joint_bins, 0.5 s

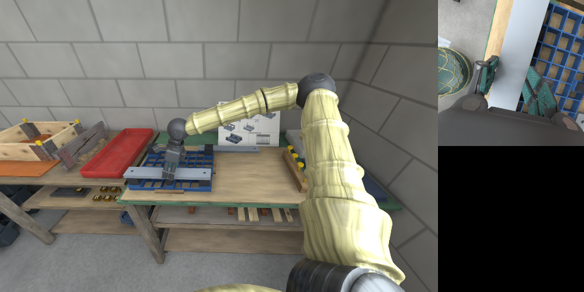R joints 120 46 56 116 102 53 6, 699 -128 119, 17 26 -95, 84 -54 0, 57. Torso joints 561. Base. Head -31 35. Camera 126 -46 627, 70 -42 -57, -52 -86 0

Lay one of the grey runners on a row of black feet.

126 127 127 128 126 126 128 112 128 128 128 128 128 128
